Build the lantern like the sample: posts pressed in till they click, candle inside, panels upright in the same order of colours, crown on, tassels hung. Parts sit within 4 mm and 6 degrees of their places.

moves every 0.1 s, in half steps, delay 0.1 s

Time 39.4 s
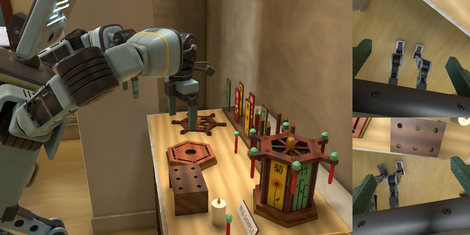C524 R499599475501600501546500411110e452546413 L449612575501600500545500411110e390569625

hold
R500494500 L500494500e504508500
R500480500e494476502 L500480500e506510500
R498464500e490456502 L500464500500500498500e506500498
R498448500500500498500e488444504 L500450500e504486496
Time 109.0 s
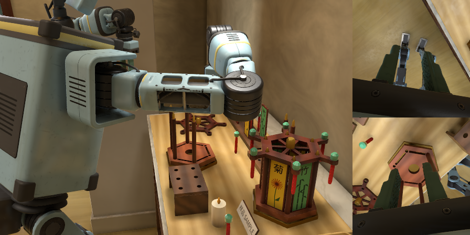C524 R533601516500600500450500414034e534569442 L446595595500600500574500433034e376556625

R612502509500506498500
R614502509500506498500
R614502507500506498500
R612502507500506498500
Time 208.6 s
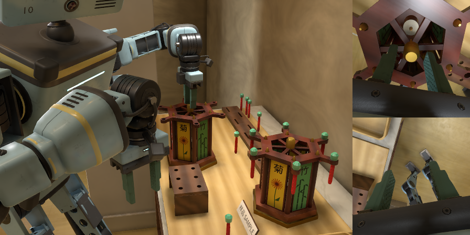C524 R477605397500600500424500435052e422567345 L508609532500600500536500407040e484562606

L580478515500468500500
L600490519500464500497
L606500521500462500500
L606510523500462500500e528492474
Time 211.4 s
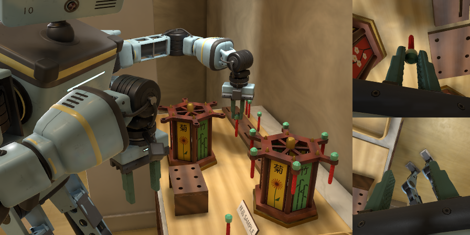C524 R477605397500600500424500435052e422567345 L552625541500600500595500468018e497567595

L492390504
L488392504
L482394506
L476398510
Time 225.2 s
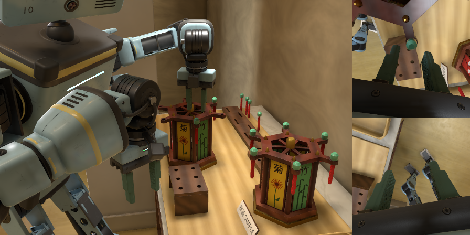C524 R477605398500600500424500436052e422567346 L511603504500600500594500467034e507556581

B488520493
B485524492
B483528491
B481532490
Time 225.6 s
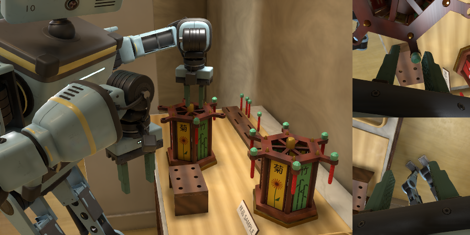C524 R473605407500600500422500437052e418567355 L510603512500600500594500465034e507556588

B480535488
B479536488
B478537488
B477537488
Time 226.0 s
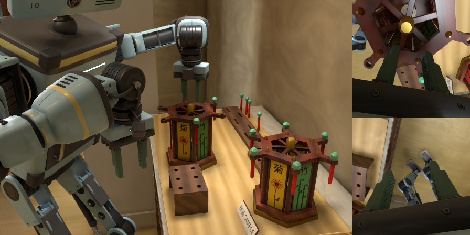C524 R468605422500600500420500440052e411567371 L508603526500600500593500462034e508556601

B477537487
B478537488
B480535489
B481532490
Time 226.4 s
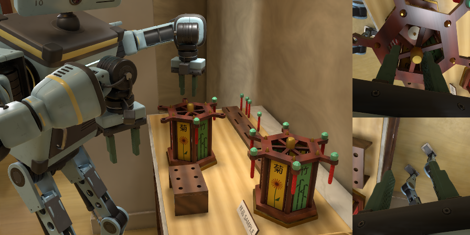C524 R462605438500600500418500443052e403567389 L506602540500600500591500459034e509556616

B483529490
B485525491
B488520493
B490516495
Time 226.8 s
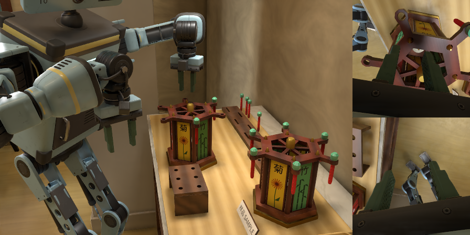C524 R458605450500600500416500445052e398567403 L505603551500600500590500456034e510556627

B493511497
B496506498
hold
hold
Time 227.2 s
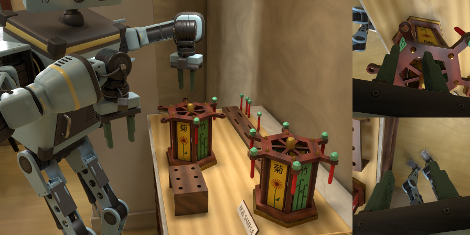C524 R457605454500600500416500446052e396567409 L505603555500600500589500455034e511556632

hold
hold
hold
L528490512
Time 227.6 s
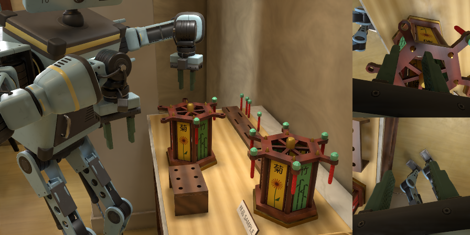C524 R457605453500600500416500446052e396567409 L505603555500600500590500455034e511556632

L558480525
L582482537
L596490543
L601496547
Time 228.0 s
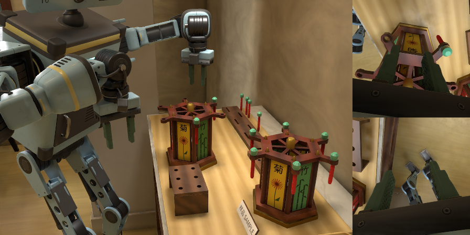C524 R457605454500600500416500446052e396567409 L518599560500600500590500455034e509557636

L603496545
L603498545e496500508
L603500545500500498504e500498500
L603504545e504500492
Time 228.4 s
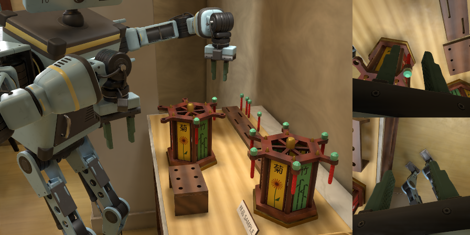C524 R457605454500600500416500446052e396567409 L541599570499600500590501455036e508558639

L603510545e508502484
L601518545
L600530543
L594546539
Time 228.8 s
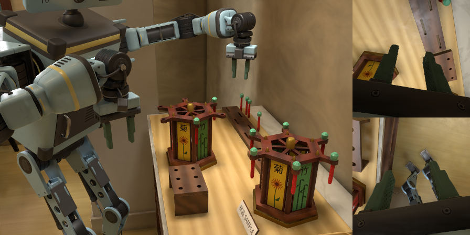C524 R457605454500600500416500446052e396567409 L562601579499600500590500456038e509558636

L586562537
L572580531
L558592525
L540600516
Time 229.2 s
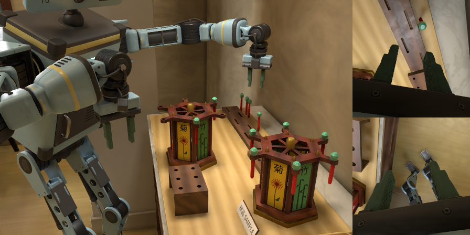C524 R457605454500600500416500446052e396567409 L579615587499600500590501455038e513563628

L526600508
L514586502
L506562500
L502532500
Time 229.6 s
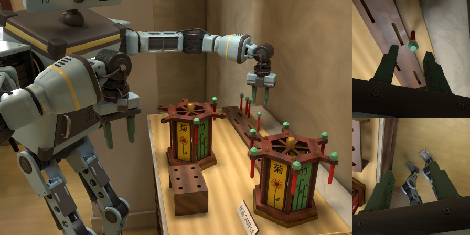C524 R457605454500600500416500446052e396567409 L584635589499600500590500455038e515572622

hold
hold
hold
hold
L500518492
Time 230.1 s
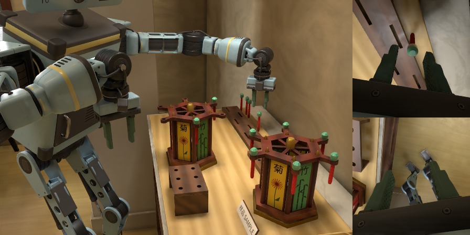C524 R457605454500600500416500446052e396567409 L585637589500600500590500455038e515573621

L500536488
L500546490
L500540496
L500524498
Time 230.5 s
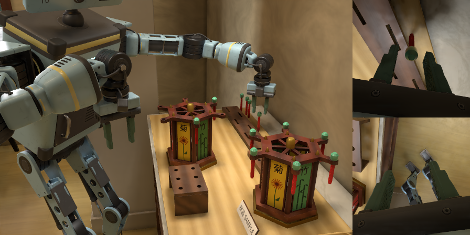C524 R457605453500600500416500446052e396567409 L585645587500600500590500455038e515576619

hold
L500500500
L498500500500500500476
hold
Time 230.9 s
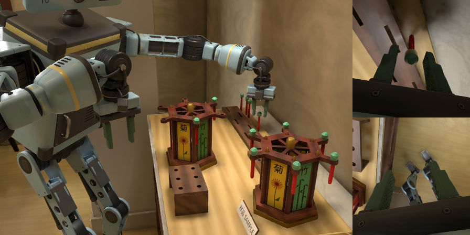C524 R457605454500600500416500446052e396567409 L585646587500600500590500455038e515578618

hold
hold
L500494500
L500466500
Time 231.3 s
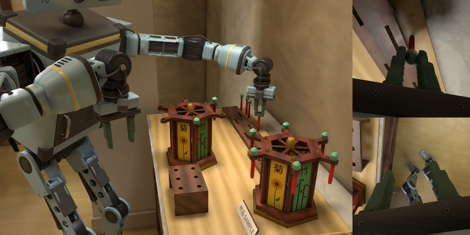C524 R457605454500600500416500446052e396567409 L584646587500600500590500455018e515578618

L500432498500500500495
L496404494
L488394492e500446518
L482390488
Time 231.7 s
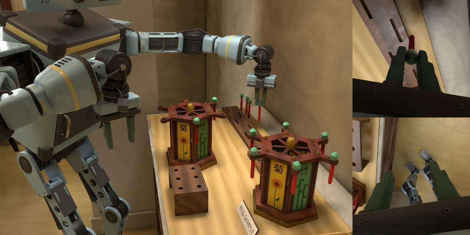C524 R457605454500600500416500446052e396567409 L584631586500600500590500455018e515572621

L476394482
L468398476
L460402470
L450408461
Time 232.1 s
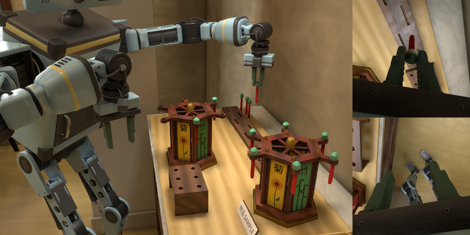C524 R457605454500600500416500446052e396567409 L578608582500600500590500455018e514562625

L443416455
L435428449
L427440445
L421452439
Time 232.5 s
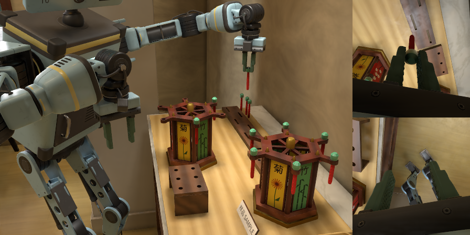C524 R457605454500600500416500446052e396567409 L565591572501600500590499456018e512555627

L419460437e498480494
L415470433e500480488
L413480433e502480482
L411490433
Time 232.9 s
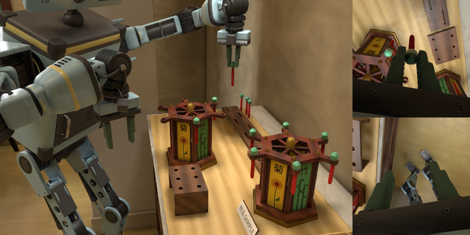C524 R457605454500600500416500446052e396567409 L547583559501600500590499456018e512550626

L411492433
L411500433
L411502431
L411502431
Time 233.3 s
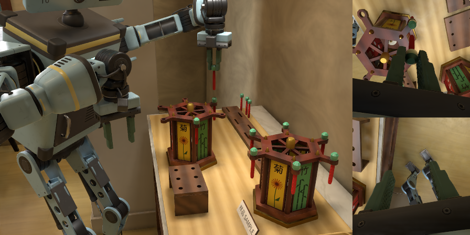C524 R457605454500600500416500446052e396567409 L527582545501600500590499456018e513548620

L411502433
L411504433e505484440
L411508433e501480432
L411510433e499482432
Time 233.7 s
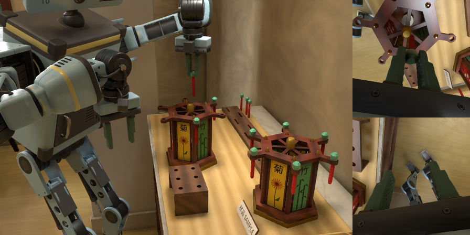C524 R457605454500600500416500446052e396567409 L508583531500600500590500456018e515545608

L413512433
L421526439
L429530447
L454536465
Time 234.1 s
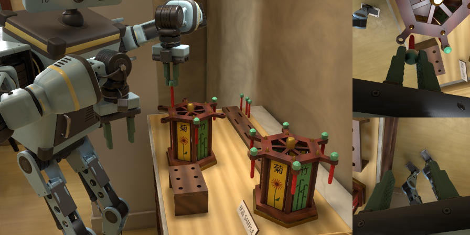C524 R457605453500600500416500446052e396567409 L489587517500600500590500455018e514543592

L480538486
L496526496
L500510500
hold
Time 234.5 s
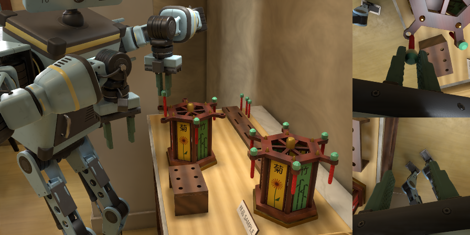C524 R457605454500600500416500446052e396567409 L485593514500600500590500456018e514545586

hold
L494498502
L488500504
L490504502
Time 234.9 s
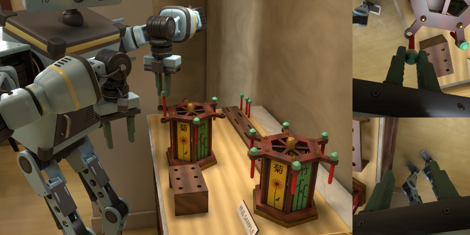C524 R457605454500600500416500446052e396567409 L484593514500600500589500455018e514545586

L496510500
L500514500
L502516500
L502512500
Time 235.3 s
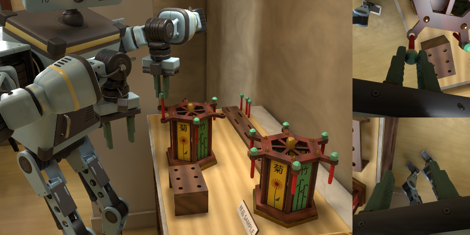C524 R457605454500600500416500446052e396567409 L483595515500600500590500455018e514546586

L500510500
hold
hold
hold
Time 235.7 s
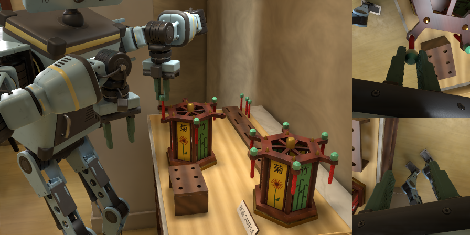C524 R457605454500600500416500446052e396567409 L483597515500600500590500455018e514547586

L500522500
L500544500
L500556500e504522498
L500556500
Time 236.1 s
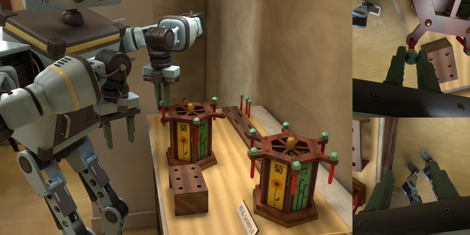C524 R457605454500600500416500446052e396567409 L483603515500600500589500455018e515550586

L500552502
L500544502
L500526500
hold
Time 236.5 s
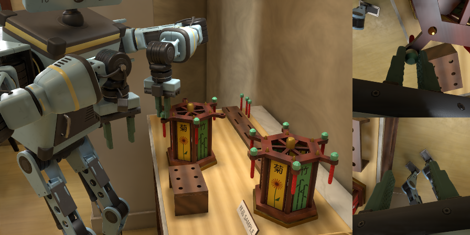C524 R457605454500600500416500446052e396567409 L483613515500600500590500455018e515555586

hold
hold
L500500500502500500516
hold
L500500500500500500500
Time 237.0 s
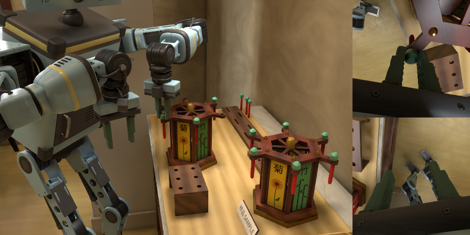C524 R457605454500600500416500446052e396567409 L483614515500600500590500455026e515556585

hold
L500486500
L500464500
L510454510
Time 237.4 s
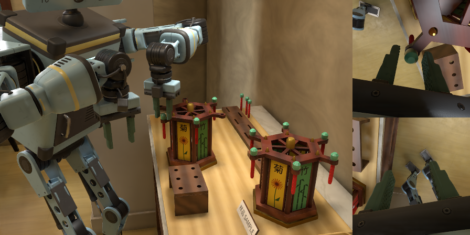C524 R457605454500600500416500446052e396567409 L483613515500600500589500455034e515555585

L530462532500498500500
L549476557
L563484573500498500500
L569490581500496500500e499498598
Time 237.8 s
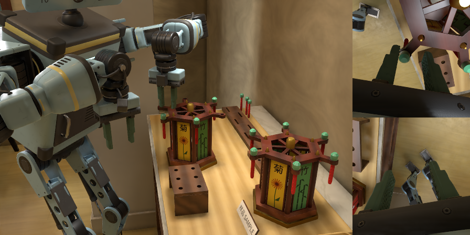C524 R457605453500600500416500446052e396567409 L489605521500600500590500456034e516552594

L571496581
L571498581500496500500
L571500581
L573500581502496500500
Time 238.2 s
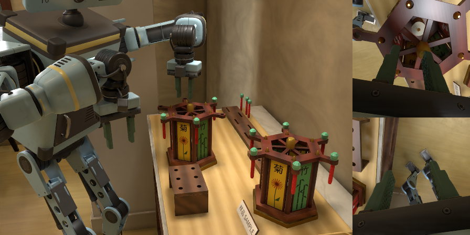C524 R457605454500600500416500446052e396567409 L504604538500600499591500459034e515553615

L573500581
L571500581500498500500
L571500581500496500500e473506564
L571502583500496500504e473506556
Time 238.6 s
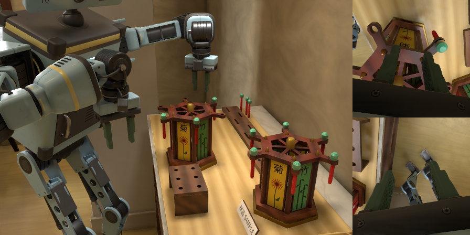C524 R457605454500600500416500446052e396567409 L520604555500600500592500460034e511557632

L573500581500496498500e473506552
L571502581
L571502581500498500500
L573506581500496500500
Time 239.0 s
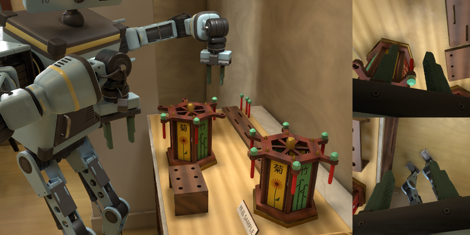C524 R457605454500600500416500446052e396567409 L536604573500600500593500463038e505558643

L573508581
L571510581502496498500
L571514581
L571518581502496500500e496500504
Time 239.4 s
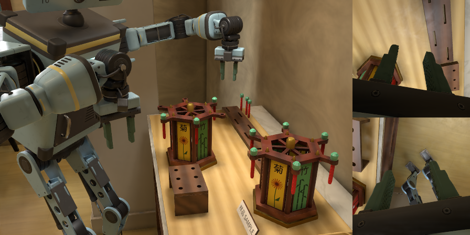C524 R457605454500600500416500446052e396567409 L552605590500600500594500465038e502561649

L571524579500496500500
L569530577500496498500
L567542575
L563548571500496498500
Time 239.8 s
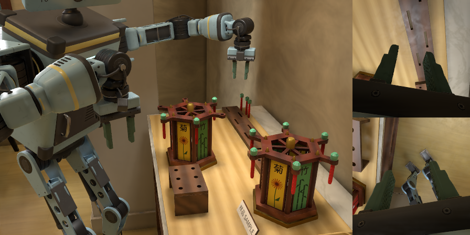C524 R457605454500600500416500446052e396566409 L567610607499600500595501468038e502562648

L559560565
L549574555502496498500
L538586538
L524584524500498498500
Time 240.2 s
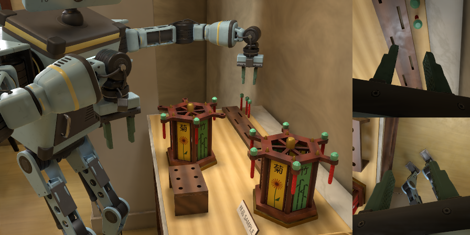C524 R457605454500600500416500446052e396566409 L580623621499600500595500470038e506566643

L512568510
L504542502500498500500
L502518500
hold
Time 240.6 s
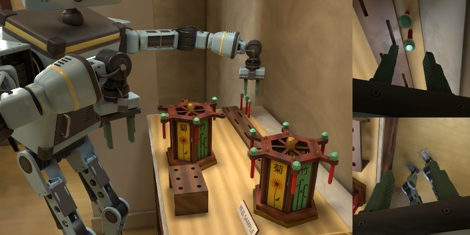C524 R457605454500600500416500446052e396566409 L583637624499600500596500471038e508572639

hold
hold
hold
L496532500
L492560502500500500476
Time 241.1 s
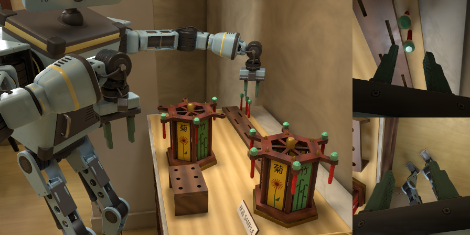C524 R457605454500600500416500446052e396566409 L583638624500600500596500472038e508572639

L492548502
L498516502
L500500500
L500494500
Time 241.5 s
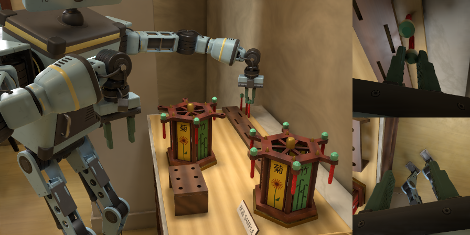C524 R457605454500600500416500446052e396566409 L582646624499600500596500472018e508575639

L500466498500500500495
L500432498
L496404492e492456520
L494392486e492452516
